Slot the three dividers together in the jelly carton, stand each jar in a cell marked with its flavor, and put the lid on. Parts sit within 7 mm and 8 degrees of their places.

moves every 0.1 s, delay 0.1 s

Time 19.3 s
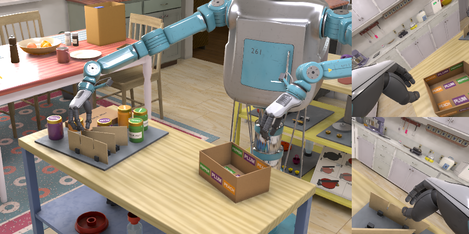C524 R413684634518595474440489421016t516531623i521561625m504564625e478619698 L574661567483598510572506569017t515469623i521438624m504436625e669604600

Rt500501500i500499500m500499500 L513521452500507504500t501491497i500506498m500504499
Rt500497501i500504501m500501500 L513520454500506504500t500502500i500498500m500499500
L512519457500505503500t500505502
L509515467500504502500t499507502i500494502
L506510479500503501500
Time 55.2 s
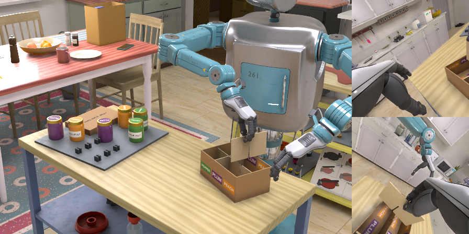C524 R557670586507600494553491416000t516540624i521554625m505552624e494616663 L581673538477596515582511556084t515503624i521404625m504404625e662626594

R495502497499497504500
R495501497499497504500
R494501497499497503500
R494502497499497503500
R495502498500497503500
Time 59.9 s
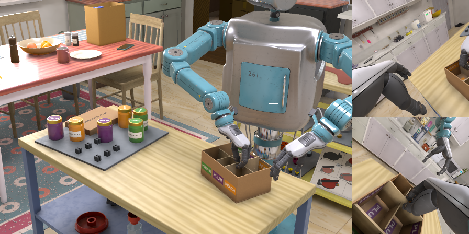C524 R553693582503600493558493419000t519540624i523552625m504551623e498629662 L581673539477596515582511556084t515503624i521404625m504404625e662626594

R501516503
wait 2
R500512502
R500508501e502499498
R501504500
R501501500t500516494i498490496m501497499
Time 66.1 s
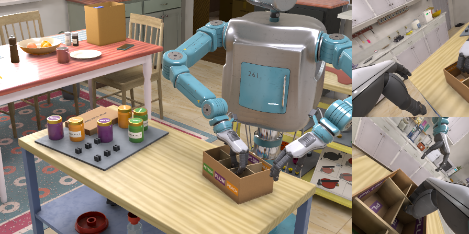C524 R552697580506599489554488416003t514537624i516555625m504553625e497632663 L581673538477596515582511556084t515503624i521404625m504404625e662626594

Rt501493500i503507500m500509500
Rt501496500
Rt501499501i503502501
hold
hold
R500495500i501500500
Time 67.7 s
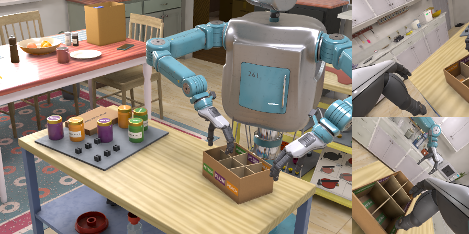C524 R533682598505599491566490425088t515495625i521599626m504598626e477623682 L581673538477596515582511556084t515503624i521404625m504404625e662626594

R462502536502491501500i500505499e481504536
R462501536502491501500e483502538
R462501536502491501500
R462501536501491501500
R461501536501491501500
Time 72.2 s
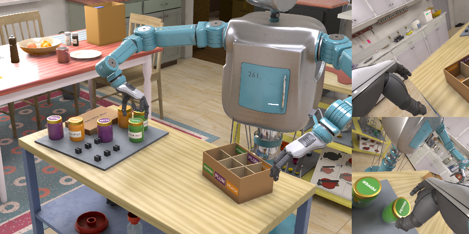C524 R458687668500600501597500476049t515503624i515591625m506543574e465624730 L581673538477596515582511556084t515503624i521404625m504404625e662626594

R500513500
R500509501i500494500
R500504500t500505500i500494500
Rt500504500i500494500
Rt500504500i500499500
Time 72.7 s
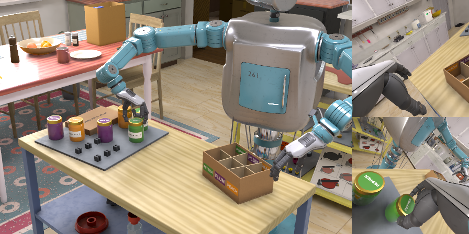C524 R458692668500600500597500476038t515510624i515583625m506543574e465625729 L581673538477596515582511556084t515503624i521404625m504404625e662626594

Rt500504500i500501500
Rt500507500i500492500m500500499
Rt501516498i502482498m500500497
Rt501523497i502475496
Rm500500497
Rt501525496i502475495m500500497
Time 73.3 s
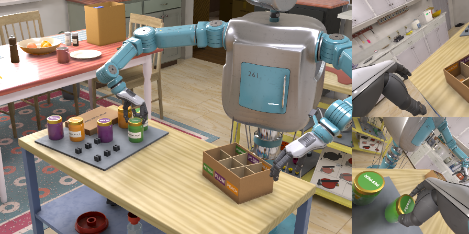C524 R458692668500600500597500476034t515513625i515579625m506544571e465625729 L581673538477596515582511556084t515503624i521404625m504404625e662626594

Rt502525495m500500497
R500496500m500500497
R500489500
R501476499m500500497
R502463499
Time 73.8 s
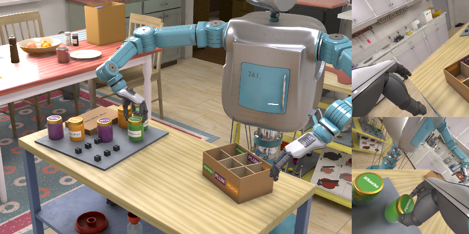C524 R458687668500600501597500476033t516513624i515579625m506544567e465623731 L581673538477596515582511556084t515503624i521404625m504404625e662626594

R507454496m500500497
R514453491
R522459485
R531469479t501524496m500501498e499490493
R538480475
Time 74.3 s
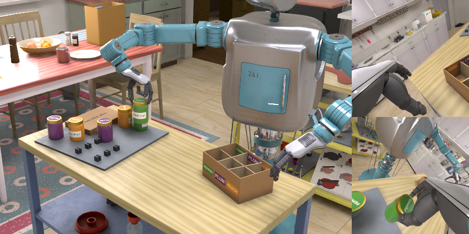C524 R468666662499600500597501476033t516513624i515579625m506544564e465618731 L581673538477596515582511556084t515503624i521404625m504404625e662626594

R542490473
R544497472
R544501472
R544501472
R544501472e501500473
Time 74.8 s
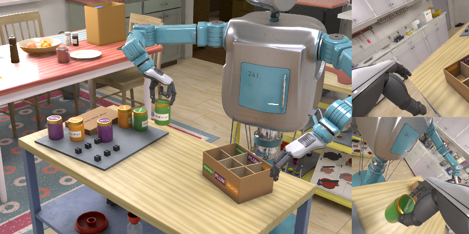C524 R491664647499600501597501476034t515513624i515579625m506545563e465618719 L581673538478596515582511556084t515503624i521404625m504404625e662626594

R544501472e503499470
R544501472e505500467
R544501472e507500465
R543502472e509501464
R543501471e511500464
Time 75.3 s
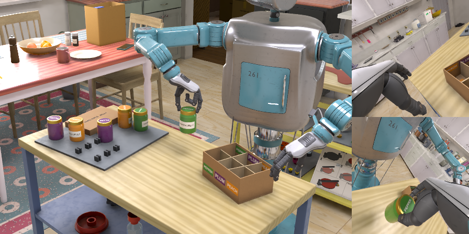C524 R515665632499600501597501476034t515513624i515579625m506545563e468618701 L581673538478596515582511556084t515503624i521404625m504404625e662626594

R544501472t500525495e514500462
R544500472e517500462
R544500472e520499462
R543501472e523499462
R541501474e524500465
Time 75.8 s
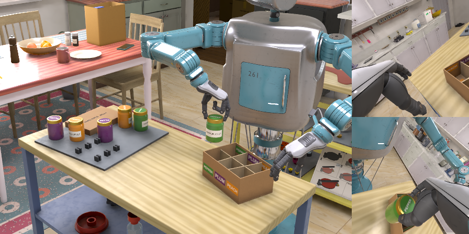C524 R539666617500600501597501476034t514513624i515579625m506545563e478618680 L581673538478596515582511556084t515503624i521404625m504404625e662626594

R534501478e521500473
R523500485e516499481
R513499492e509499490
R505499497e503500497
R501499499
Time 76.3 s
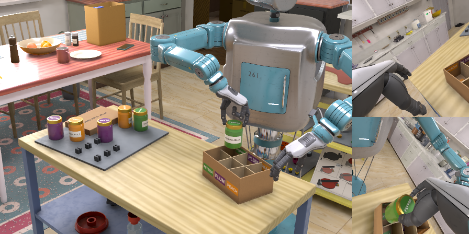C524 R550667610500600501597501476034t514513624i515579625m506545563e486618670 L581673538477596515582511556084t515503624i521404625m504404625e662626594

hold
R500499500500500499500
hold
hold
R501506501
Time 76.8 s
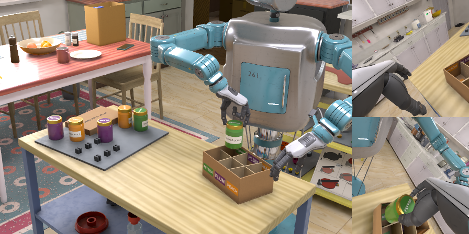C524 R550667609501600501597500476034t514513624i515579625m506545563e486619671 L581673538477596515582511556084t515503624i521404625m504404625e662626594

R502513502
R502517501
R501519500
R500527500e501514501
R500534500e502516500
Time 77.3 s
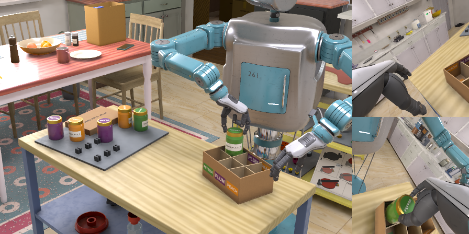C524 R551677610501600501597500475034t514513624i515579625m506545563e486624671 L581673538477596515582511556084t515503624i521404625m504404625e662626594

R500536500e503517500
R500533499e504517500
R500524500e503512500
R500513500e502507500
R500505500e501503500
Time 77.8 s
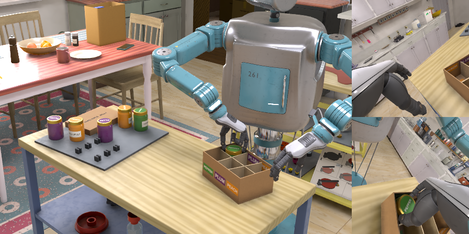C524 R551692610501600501597500476034t514513624i515579625m506545563e488632670 L581673538477596515582511556084t515503624i521404625m504404625e662626594

hold
hold
hold
R500500500t501513499i502487499
Rt500499500i500499500
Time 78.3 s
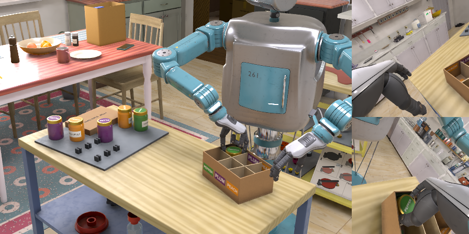C524 R551693610501600501597500476034t514513624i515580625m506545563e488632671 L581673538477596515582511556084t515503624i521404625m504404625e662626594

Ri500501500
Rt500499500i500501500
Rt500499500i500502500
Rt500498500i500502500
hold
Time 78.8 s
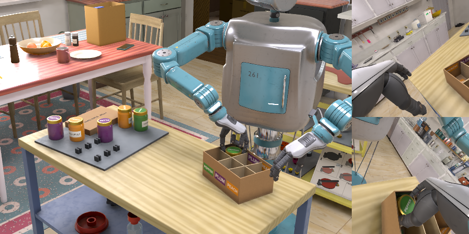C524 R551693610501600501597500476038t514510624i515582626m506545563e488632670 L581673538477596515582511556084t515503624i521404625m504404625e662626594

Ri500502500
R500495500
R500488500
R496479504500501500500t500494500i500507500m500499504
R489471510500503500500t500493500i500508500m500499506
R480475519500505500500t501494500m500500506e477483523
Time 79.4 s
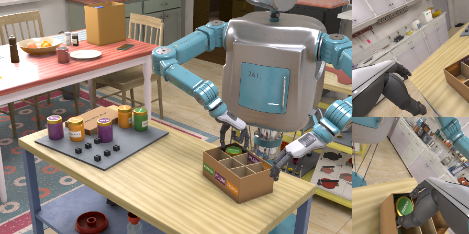C524 R550686611501600501597500474044t514507625i515587626m506544565e485628673 L581673538477596515582511556084t515503624i521404625m504404625e662626594

R470488529500508500500i501502500m500500506e471487536
R463498536500509500500t501499500m500500506e469494546
R461501537500509499500e472496550
R462501537501510499500
R462501537501510500500m500500501
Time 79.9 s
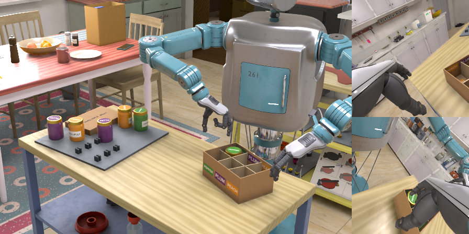C524 R532681627501600500592499460050t515503624i515591626m506544573e470623697 L581673538477596515582511556084t515503624i521404625m504404625e662626594

R462501537501509501500
R461501537501509500500
R461501537501510500500
R462501537500510500500
R462501537500509500500
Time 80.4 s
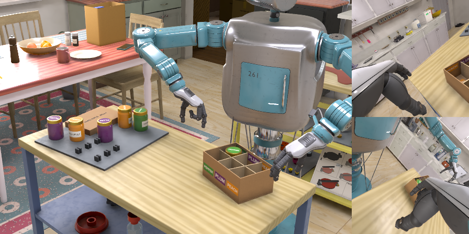C524 R511682648501600500582499443050t515503624i515591626m506544574e465622728 L581673538477596515582511556084t515503624i521404625m504404625e662626594

R461501537501509501500
R462501537501510501500
R462501537500510500500
R461501537500510500500
R461501537501510500500
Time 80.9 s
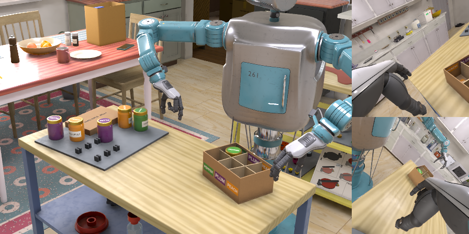C524 R490682668501600499571499429050t515503624i515591626m506544574e471617754 L581673538477596515582511556084t515503624i521404625m504404625e662626594

R462501537501509500500e517495532 Le500501500
R462501537501509500500e517498529
R462501536500509501500
R463501535500509501500
R470501529501508500500
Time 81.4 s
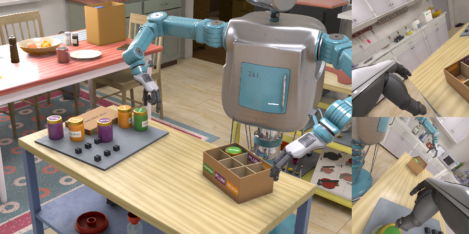C524 R469683687500600499557499418050t515503624i515591626m506544574e480615769 L581673538477596515582511556084t515503624i521404625m504404625e662627594

R479500520501506500500
R488500511
R495500505
R498501501500501500500
hold
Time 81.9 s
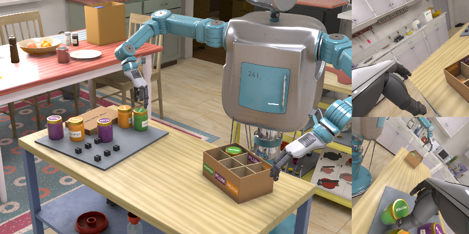C524 R461683695500600500551500414050t515503624i515591626m506544574e482615771 L581673538477596515582511556084t515503624i521404625m504404625e662627594

hold
hold
R500504500
R500510500
R499515500501499501500
R499516500t500502500i500498500
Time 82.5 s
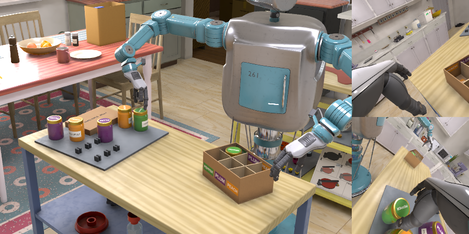C524 R461686695500600500551500414050t515503624i515591626m506544574e481615770 L581673538477596515582511556084t515503624i521404625m504404625e662627594

R500514499500500500500t500505500i500496500
R500511500
R500506500t500504500i500496500
R500502500t500504500i500496500
Rt500504500i500496500
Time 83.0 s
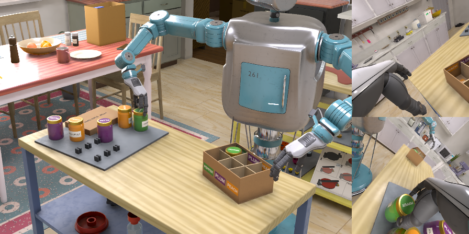C524 R461692695500600500551500414042t515507624i516586626m506544574e480615769 L581673538477596515582511556084t515503624i521404625m504404625e662627594

Rt500504500i500496500
Rt500504500i500496500
Rt500504500i500496500
Ri500501500
Ri500496500
Rt501512499i501487499m500500498
Rt501520497i502477496m500500497
Rt501523496i502476495m500500497
Rt501525495i502475495m500500497
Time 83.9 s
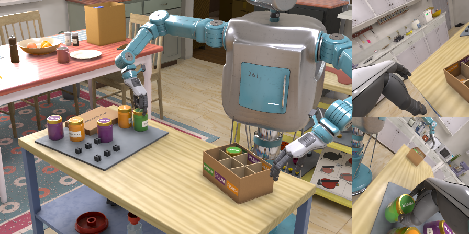C524 R461692695500600500551500414033t515514624i516580625m506544571e480615769 L581673538477596515582511556084t515503624i521404625m504404625e662627594

R500499500m500500497
R500492500m500500497
R500481500m500500497
R502465498
R504453494500501500500m500500497
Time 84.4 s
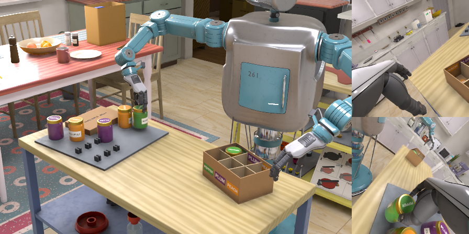C524 R461684695500600500551500414033t515514624i515580625m506544567e481614771 L581673538477596515582511556084t515503624i521404625m504404625e662627594

R510450487500503500500
R517455479500505500500m500500497e501500501
R525466469500507500500e496503496
R530478462500509500500
R533489458500510500500m500501499
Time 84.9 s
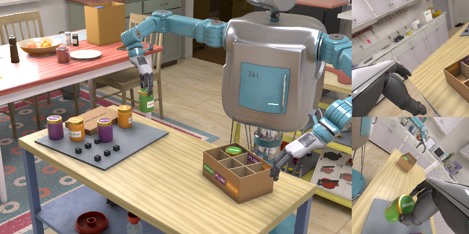C524 R471664682499600501542501409033t515514624i515580625m506544564e481614770 L581673538477596515582511556084t515503624i521404625m504404625e662626594

R535498456499511499500
R535501455499511499500
R535501456499511499500
R536501456499511500500
R536501456500511500500
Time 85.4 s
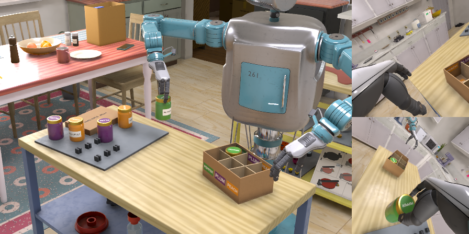C524 R490664658499600501523501403033t515514624i515580625m506545563e470616751 L581673538478596515582511556084t515503624i521404625m504404625e662627594

R535501455500511500500
R535501455499511499500
R535501456499511499500e494507435
R535501457499511500500e500505433
R535500456499511501500e506505431
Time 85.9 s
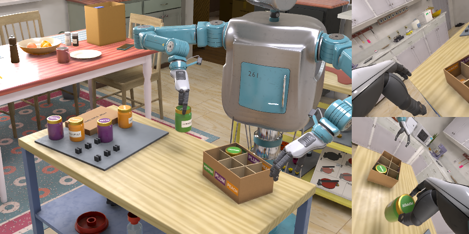C524 R509665634500600501504501400033t515514624i515580625m506545563e465621717 L581673538478596515582511556084t515503624i521404625m504404625e662626594

R535501456500511500500e513506432
R535501456500511500500e520505434
R536501456499511500500e525503438
R535501457499510500500
R532501460499509500500
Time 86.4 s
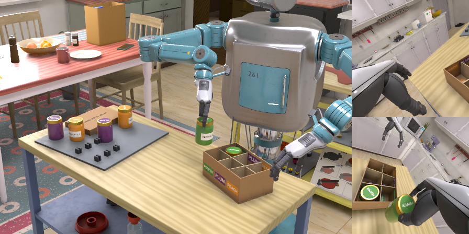C524 R528667610500600501483501401033t515514624i515580625m506545563e477624682 L581673538478596515582511556084t515503624i521404625m504404625e662627594

R524500470500507500500
R516500482500505500500
R507499491
R502499497499501500500
hold
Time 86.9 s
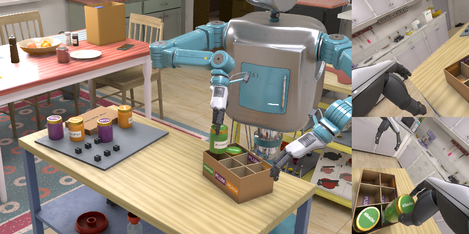C524 R536667601500600501475501403033t515514624i515580625m506545563e485624671 L581673538477596515582511556084t515503624i521404625m504404625e662627594

hold
hold
R500505500
R500512500
R500517500
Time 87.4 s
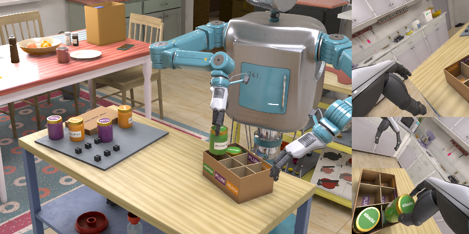C524 R536670601500600501475500403033t515514624i515580625m506545563e485626672 L581673538477596515582511556084t515503624i521404625m504404625e662627594

R500519500500500501500
R500527501e501511502
R501534500e502514502
R501536500e502517503
R501533500
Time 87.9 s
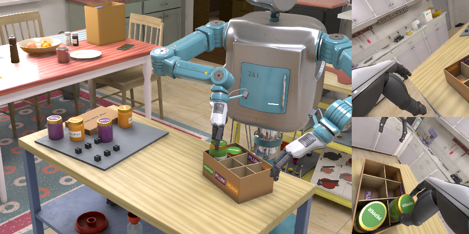C524 R536686601499600501475500403033t515514624i515580625m506545563e487633672 L581673538477596515582511556084t515503624i521404625m504404625e662627594

R501522500
R500511500
R500504500
hold
hold
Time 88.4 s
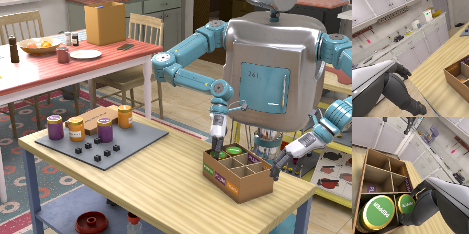C524 R536693601499600501475500403033t515514624i515580625m506545563e488637673 L581673538477596515582511556084t515503624i521404625m504404625e662627594

hold
hold
R500500500t501519497i501481497
Rt500506500i500494500
R500499500t500499500i500501500
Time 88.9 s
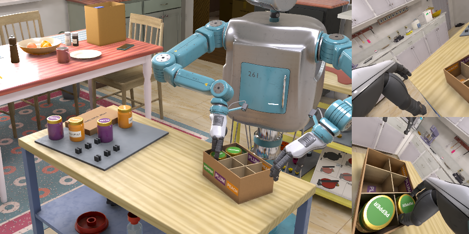C524 R536693601499600501475500403035t515513625i515581626m506545563e488637673 L581673538477596515582511556084t515503624i521404625m504404625e662627594

Rt500499500
Rt500499500i500502500
Rt500498500
Ri500501500
hold
R500499501
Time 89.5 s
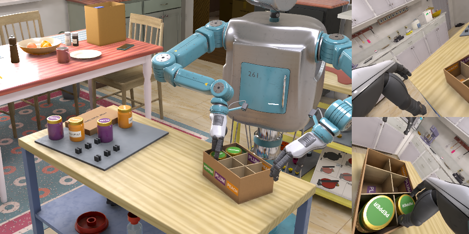C524 R536693601499600500475500403038t515511625i515583626m506545563e488637673 L581673538477596515582511556084t515503624i521404625m504404625e662627594

R500495501
R500489500
R500481500i500499500
R500476500m500500502
R500478500m500499506
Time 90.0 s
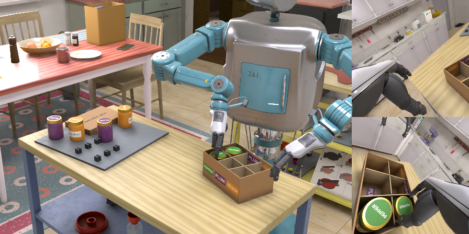C524 R536687601499600500475500403038t515510625i515583626m506545563e487634673 L581673538477596515582511556084t515503624i521404625m504404625e662627594

R500485500t500501500m500500506
R499493500m500500506e499492499
R499497500m500500506
R500499500
hold
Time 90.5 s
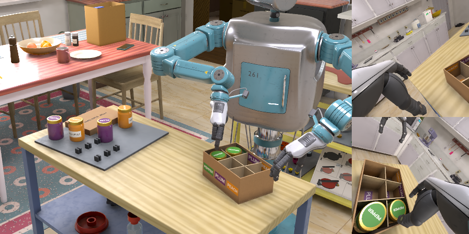C524 R536681601499600500475500403037t515511625i515582626m506544572e486631672 L581673538477596515582511556084t515503624i521404625m504404625e662627594

hold
Rm500500501 B501504500
B505516500
B509531499
B512542499
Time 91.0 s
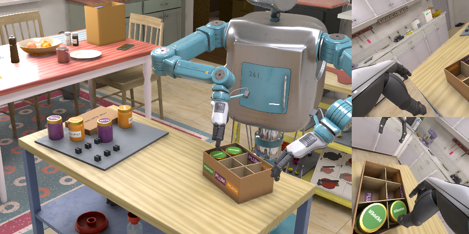C524 R539681598499600500475500403037t515511625i515582626m506544574e491631667 L583673536478596514583511555084t515503624i521404625m504404625e667626589

B513545499
B512540499
B508527499
B503511499
hold
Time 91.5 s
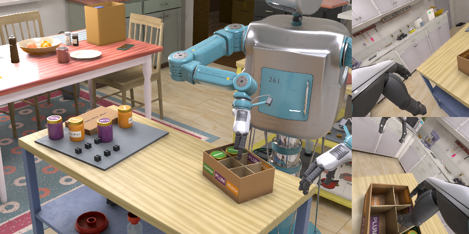C524 R555681583499600501475501403037t515511625i515582626m506544574e505631655 L599674520477596515583511555084t515503624i521404625m504404625e680627576

hold
hold
hold
hold
hold
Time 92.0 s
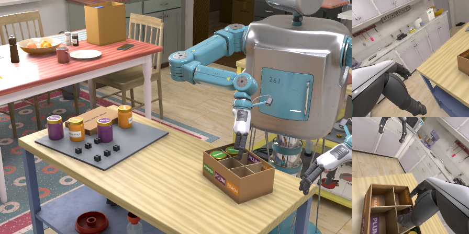C524 R554681584499600501475500403037t515511625i515582626m506544574e504631655 L598673521478596515583511555084t515503624i521404625m504404625e680627576

hold
hold
R494500506500499500500t500494500i500506500
R487500514500497500500t500492500i500508500
R477500525500495500500
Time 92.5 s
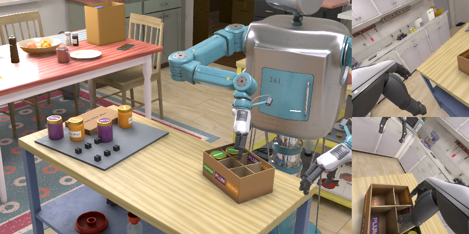C524 R552681586499600501476500403041t515508625i515585626m506544574e501631659 L598673521477596515583511555084t515503624i521404625m504404625e680627576

R470501533500494500500
R465501538500493500500
R463501540500492500500i500501500e472491556
R463500540501492500500e476489559
R463500540501492499500e482489561
